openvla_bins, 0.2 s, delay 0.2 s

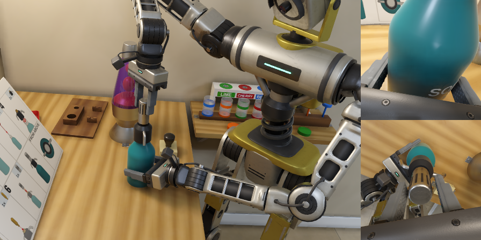R -99 -38 938, -14 86 50, -66 -45 60, 43. L -132 138 1052, -86 -14 49, 50 -40 77, 81. Base. Camera 728, 11 -85 -52

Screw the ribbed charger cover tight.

128 128 128 139 55 83 99 128 128 128 128 128 128 162 128 128 128
